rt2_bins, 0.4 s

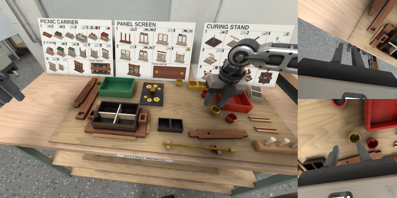R 400 -325 83, 1 1 -100, -27 -96 -1, 49. L 439 330 194, -1 -1 -100, 0 -100 1, 24. Base. Head -10 46. Camera 119 -14 449, 68 -12 -72, -17 -98 0

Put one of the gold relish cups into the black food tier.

0 128 112 126 128 128 128 142 128 128 128 128 128 128 199 128 128 128 128 128
